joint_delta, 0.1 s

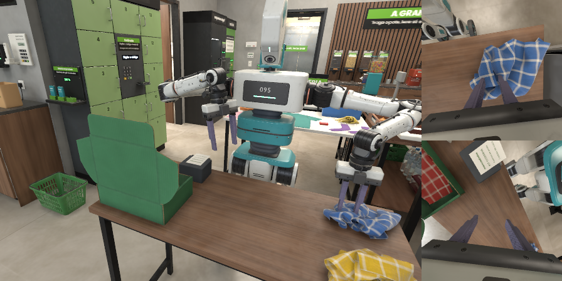R joints 87 34 -70 109 97 -98 25, 407 -85 220, 0 18 -98, -78 62 11, 80. L joints 68 79 -81 116 81 -81 38, 370 381 50, -1 1 -100, -1 100 1, 38. Torso joints 404. Base. Camera 1186 205 558, -85 -38 -36, -42 91 2

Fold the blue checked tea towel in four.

L495499498499495507500500 B500500500
